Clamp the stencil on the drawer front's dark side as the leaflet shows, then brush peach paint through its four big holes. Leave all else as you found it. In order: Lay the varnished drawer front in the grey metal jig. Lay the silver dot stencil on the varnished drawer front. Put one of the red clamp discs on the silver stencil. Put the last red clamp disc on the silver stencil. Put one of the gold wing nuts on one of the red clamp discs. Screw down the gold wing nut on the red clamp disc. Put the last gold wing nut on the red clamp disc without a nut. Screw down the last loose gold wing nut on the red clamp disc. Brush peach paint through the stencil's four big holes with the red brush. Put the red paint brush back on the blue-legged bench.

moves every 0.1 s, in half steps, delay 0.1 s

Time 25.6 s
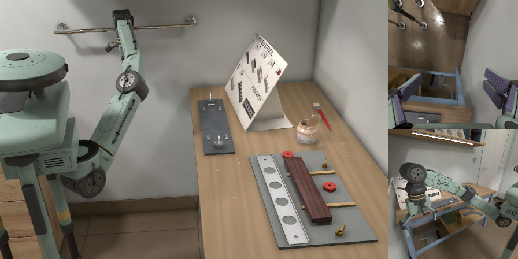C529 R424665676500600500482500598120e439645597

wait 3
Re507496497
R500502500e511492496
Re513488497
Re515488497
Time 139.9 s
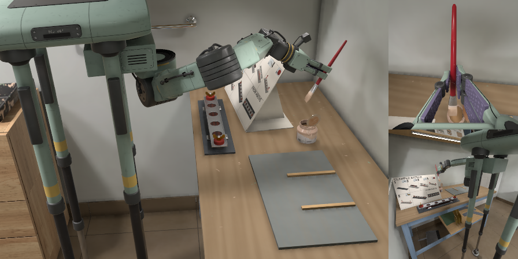C529 R604632587585547522523504403012e508595493

R491508502506462487500
R493510504506462487500
R493510509506462487500
R495512511507462489500
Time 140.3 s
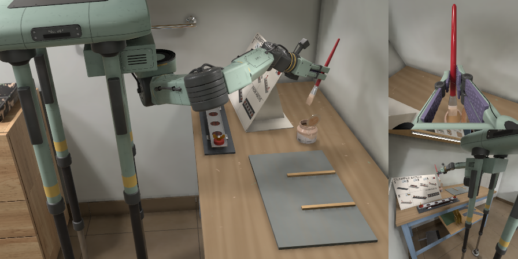C529 R602634588580538546549504413012e501604485

R493514509507462489500
R493514511505462489500
R493512509505462489500
R493512511507462489500
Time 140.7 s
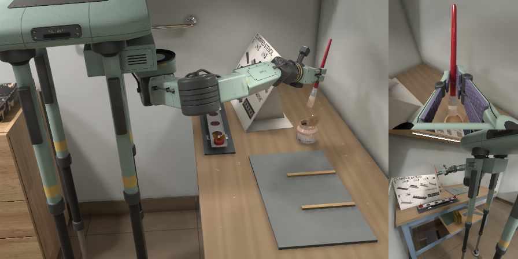C529 R601637590567529568571502430012e498599486

R492520506507466491500
R491532502504474493500
R492540498502484494500
R493542496
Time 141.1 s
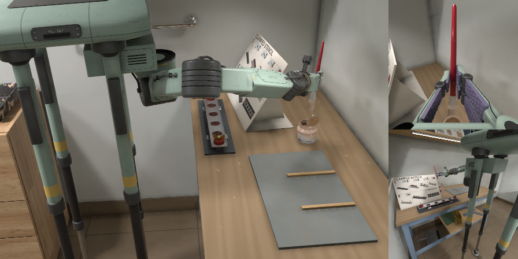C529 R599642591552523582585499447012e501598488

R495528496500498500500
R499512498
hold
hold
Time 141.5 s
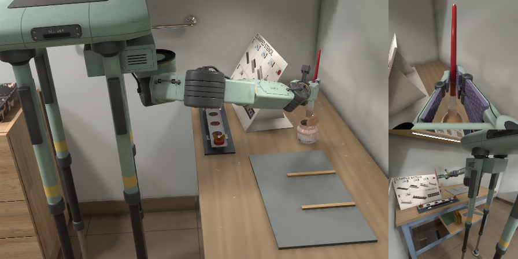C529 R599647590551522583586499448012e502601487

R498512499
R497526497
R496538493
R496542491
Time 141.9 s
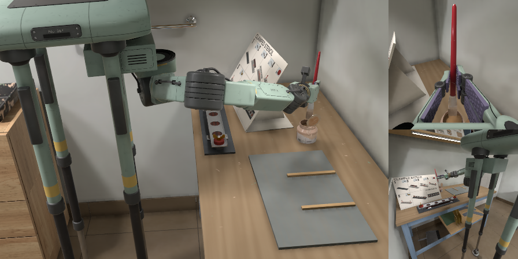C529 R598651590551522583586499448012e502605485

R496542493
R496542493
R496538493
R495528495
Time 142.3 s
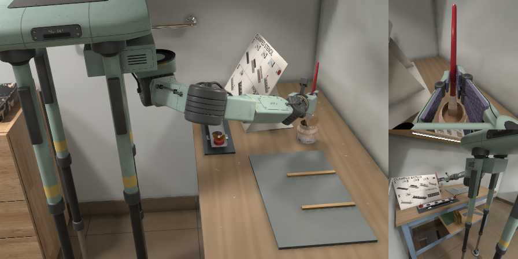C529 R598659588551522583586499448012e502613483

R497516497e501508498
R498506499e503496503
hold
hold
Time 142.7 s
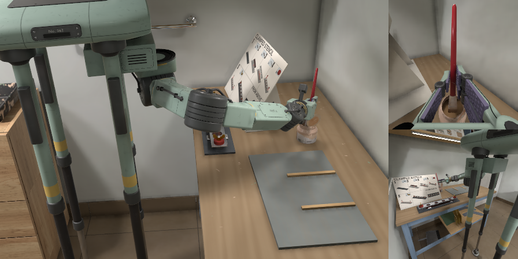C529 R597663587551522583586499448012e502613483

R501484502
R505468505
R506452508
R506446510
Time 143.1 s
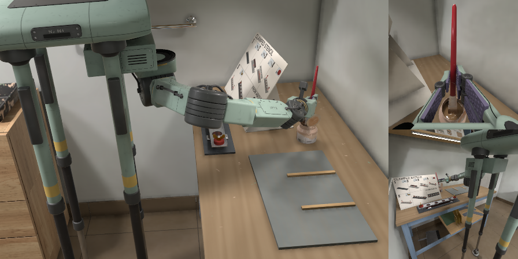C529 R598658588551522583586499448012e502609484

R505444512
R501444511502498501500
R481458509503492503500
R452476508506484508500e479462507
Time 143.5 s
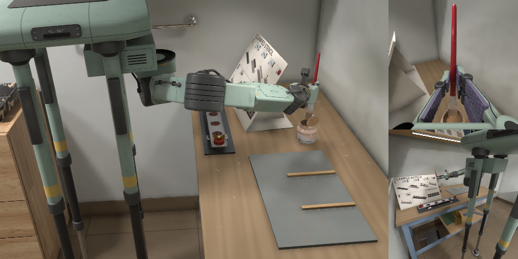C529 R598647590549522584586500449012e501599487

R423492508509476513500e472480496
R405504507508468515500e469504485
R398512507508466517500e470522479
R395512506510464517500e473530478
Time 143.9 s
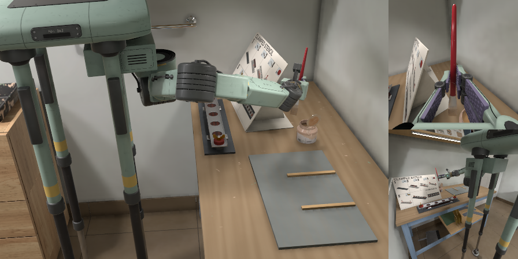C529 R581645592532521592593510466012e494599484

R395510506510464517500e478524483
R395510506510464517500e481526485
R395512506510464517500e487524488
R395512506510464517500e492514492
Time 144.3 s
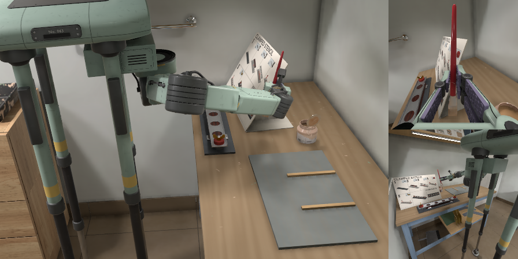C529 R559648593506517598597523490012e489604481

R393510506510464517500e497508497
R393510506510464517500e502508499
R401514506508466515500e507512498
R412518505506468514500e511516497
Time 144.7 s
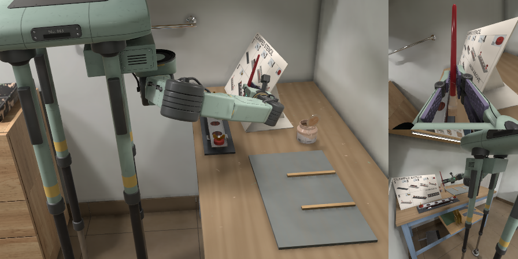C529 R537650594480509598593535515012e488606480

R435534503506476510500e521522500
R464546503505488505500
R483548502501494502500
R496540501
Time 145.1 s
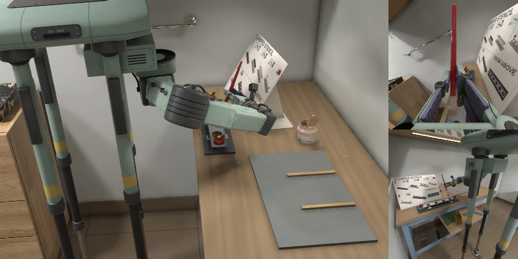C529 R526657594467503594587540529012e492612479

R500524500
R500508500
hold
hold
